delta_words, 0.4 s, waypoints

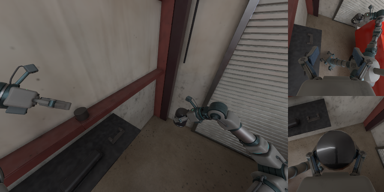R 223 461 425, -47 71 52, 74 1 67, 79. L -295 239 279, 63 65 42, 75 -37 -55, 96. Base. Head -10 35. Camera 1870, 0 58 82, 100 1 0

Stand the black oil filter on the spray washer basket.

R left 5 up 2 near 2 tipaway 0 close 10 L left 6 down 1 near 2 tipaway 0 B500486470
